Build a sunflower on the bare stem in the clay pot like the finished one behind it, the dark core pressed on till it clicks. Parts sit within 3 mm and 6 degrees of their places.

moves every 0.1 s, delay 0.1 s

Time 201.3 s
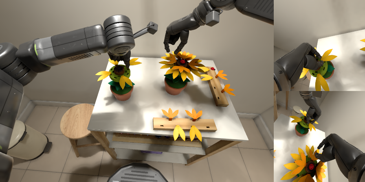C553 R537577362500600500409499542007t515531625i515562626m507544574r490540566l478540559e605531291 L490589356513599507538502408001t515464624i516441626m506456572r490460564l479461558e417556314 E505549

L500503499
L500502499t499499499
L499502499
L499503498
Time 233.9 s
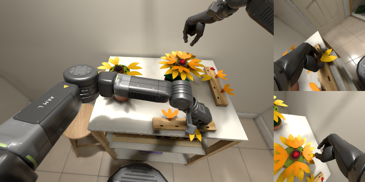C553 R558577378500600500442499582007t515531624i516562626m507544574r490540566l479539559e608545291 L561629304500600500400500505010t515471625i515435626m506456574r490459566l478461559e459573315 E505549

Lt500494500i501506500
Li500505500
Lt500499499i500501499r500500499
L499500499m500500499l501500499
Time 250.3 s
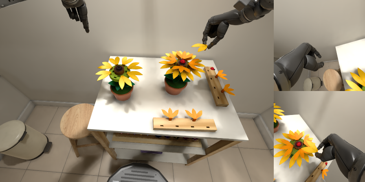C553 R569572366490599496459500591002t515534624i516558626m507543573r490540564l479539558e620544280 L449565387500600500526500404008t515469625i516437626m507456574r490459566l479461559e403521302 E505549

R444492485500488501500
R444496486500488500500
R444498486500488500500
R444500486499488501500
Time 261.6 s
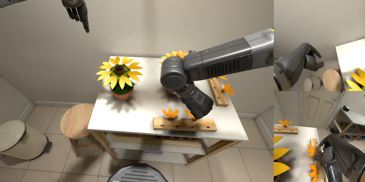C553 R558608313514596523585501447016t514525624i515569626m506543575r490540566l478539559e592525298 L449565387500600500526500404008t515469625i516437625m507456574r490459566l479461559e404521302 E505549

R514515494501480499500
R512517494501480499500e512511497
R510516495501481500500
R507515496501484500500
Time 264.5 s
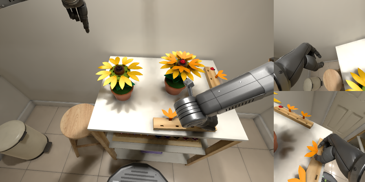C553 R564626311501596530600500497016t514525624i515569626m506543575r490540566l478539559e598535298 L449565387500600500526500404008t515469625i516437626m507456574r490459566l479461559e404521302 E505549

hold
hold
Rt501504500i500497500
Rt501509500i501491500
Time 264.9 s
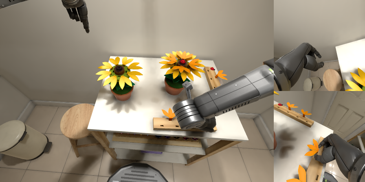C553 R564628310501595530600500497016t514525624i515569626m506543575r490540566l478539559e597536298 L449565387500600500526500404008t515469625i516437626m507456574r490459566l479461559e404521302 E505549

R501500500t500505500i500494500
Ri500497499m500500499r500500499
Rt500501500i500497500m501500500r499500500
Rt500505500i500495500r500500501
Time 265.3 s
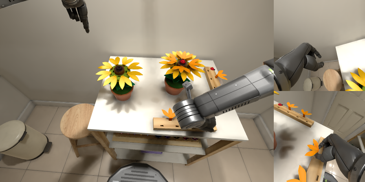C553 R565629311501596530600500497007t515531625i516562625m506543574r490540566l478539559e598536298 L449565387500600500526500404008t515469625i516437626m507456574r490459566l479461559e404521302 E505549

Ri500496500r500500501
Rt500502499i500498499
R500499499m499500499r500500498
Rm499500498l501500499
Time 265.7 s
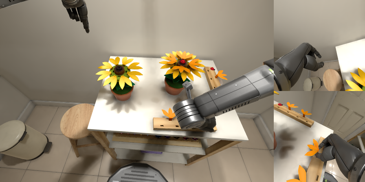C553 R565629311501596530600500497003t515533624i516559625m507543574r490540566l478539559e598536298 L449565387500600500526500404008t515469625i516437626m507456574r490459566l479461559e404521302 E505549

Rt500502500i500498500
hold
Rm500500499r500501499l500500499
hold
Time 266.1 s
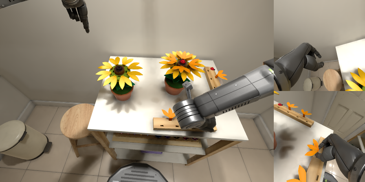C553 R564629311501596530600500497003t515533625i516559626m506543572r490540564l479540558e598536298 L449565387500600500526500404008t515469625i516437626m507456574r490459566l479461559e404521302 E505549

hold
R500499497504500499500
R500498496508500499500
R500494496507500499500
R500490498
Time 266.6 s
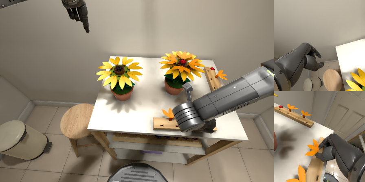C553 R564628310502594534600499497003t515533625i516559626m506544572r490541564l479540558e597537299 L449565387500600500526500404008t515469625i516437626m507456574r490459566l479461559e404521302 E505549

R500486499
R500484499500501500500
R500482500500508500500
R499481500500515500500
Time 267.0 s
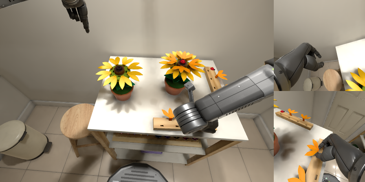C553 R564623310502593537600499496002t515534625i516559626m506544572r490541564l479540558e597534298 L449565387500600500526500404008t515469625i516437626m507456574r490459566l479461559e404521302 E505549

R497481501500520500500
R496481501500520500500t501502499
R495481501499521500500
R495482501499520500500
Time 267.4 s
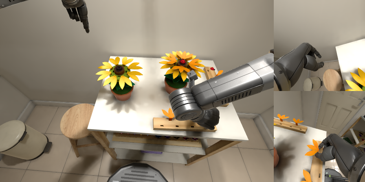C553 R564616310511593535596499472002t515534624i516559626m506544572r490541564l479540558e596531298 L449565387500600500526500404008t515469625i516437625m507456574r490459566l479461559e404521302 E505549

R494483502500520500500
R493483503500520500500
R492483504500520501500
R492484504500520501500e491494502
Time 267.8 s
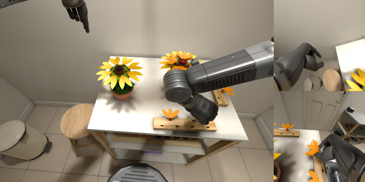C553 R561609311521593530584499446002t515534624i516559626m506543572r490541564l479540558e594529298 L449565387500600500526500404008t515469625i516437626m507456574r490459566l479461559e404521302 E505549

R491485504500520500500e490490502
R490485504500520500500e485485502
R489485505500520500500e485487502
R489485506500520500500e489492502
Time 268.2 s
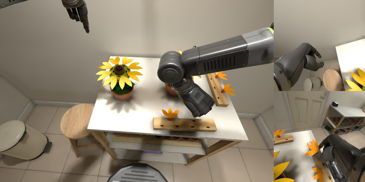C553 R558603313528593523566499425002t515534624i516559626m506544572r490541564l479540558e590525299 L449566387500600500526500404008t515469625i516437626m507456574r490459566l479461559e404522302 E505549

R489487505500520500500e493497502
R489487506500520501500e493498502
R488488506500520501500
R488488507500520501500
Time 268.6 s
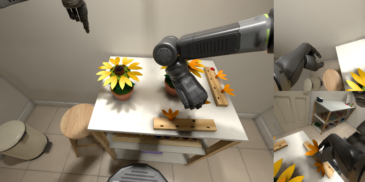C553 R553598315533593514542499409002t515534624i516559626m506543572r490541564l479540558e586523300 L449566387500600500526500404008t515469625i516437625m507456574r490459566l479461559e404522302 E505549

R487488506500520500500
R487489506500520500500
R487490506500520500500e492500503
R487491507500520501500e493499502
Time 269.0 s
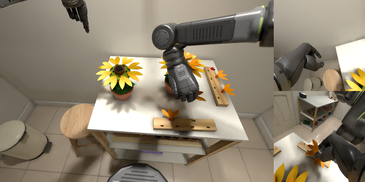C553 R548593318535594504514499401002t515534624i516559626m506543572r490541564l479540558e583523301 L449565387500600500526500404008t515469625i516437626m507456574r490459566l479461559e404521302 E505549

R487491507500520501500t499501500
R487491507500520501500
R487491507500520500500
R486492507500520500500t500502500
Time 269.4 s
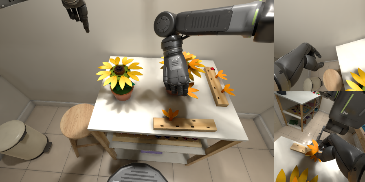C553 R542590321534594493486498401002t515534624i516558625m506543572r490541564l479540558e581524302 L449566387500600500526500404008t515469625i516437625m507456574r490459566l479461559e404521302 E505549

R486493507501520501500
R486493507501520501500
R486492507500521501500i500498499
R486493507500521500500
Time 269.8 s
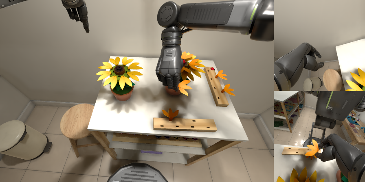C553 R536587324531594485458499409002t515534625i516558626m506543572r490541564l479540558e580525303 L449565387500600500526500404008t515469625i516437625m507456574r490459566l479461559e404521302 E505549

R486494507500520500500
R486494507501520500500e506510501
R486494507501520501500e510515501
R488495506501519501500e510516502
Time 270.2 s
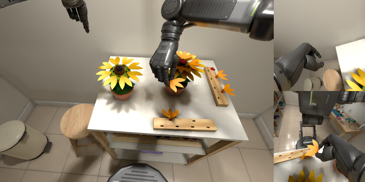C553 R530584327525594476434499425002t515534625i516558625m506543572r490541564l479540558e581527303 L449565387500600500526500404008t515469625i516437625m507456574r490459566l479461559e404521302 E505549

R492496504500512501500e505510501
hold
hold
hold
